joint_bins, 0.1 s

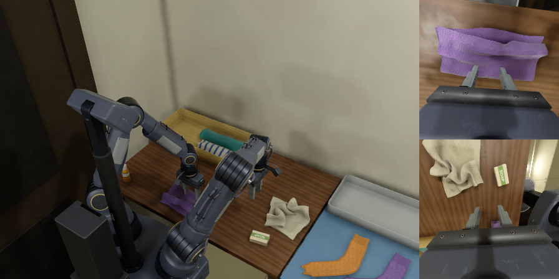R joints 9 17 13 101 -25 71 -75, 417 -255 172, -9 0 -100, -100 0 9, 39. L joints -42 41 -15 113 -12 38 40, 374 26 47, 0 0 -100, 0 100 0, 48. Torso joints 493. Base. Camera -607 -828 1376, 62 47 -63, 57 -82 -5

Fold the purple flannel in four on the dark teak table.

128 128 128 128 128 128 128 90 128 129 128 130 128 124 129 112 128 128 128 128
